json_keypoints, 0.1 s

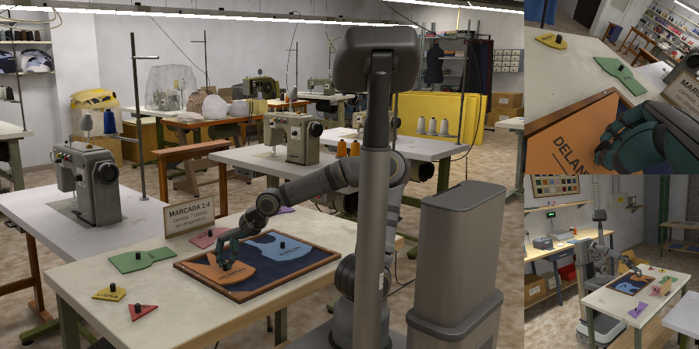R 420 112 869, -5 23 -97, 97 24 0, 6, tips 13 30 105, 19 51 104, 3 47 101. Base. Camera -521 868 1428, 70 -67 -25, -69 -72 -1
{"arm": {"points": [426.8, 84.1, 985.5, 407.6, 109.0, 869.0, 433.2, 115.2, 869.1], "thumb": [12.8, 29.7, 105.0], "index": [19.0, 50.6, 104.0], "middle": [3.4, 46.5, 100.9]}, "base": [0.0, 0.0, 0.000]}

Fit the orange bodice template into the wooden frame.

{"arm": {"points": [427.4, 84.4, 982.8, 411.4, 110.0, 866.3, 430.8, 114.8, 866.4], "thumb": [12.8, 39.8, 102.0], "index": [18.2, 44.8, 102.0], "middle": [3.7, 42.7, 99.5]}, "base": [0.1, -0.2, 0.000]}
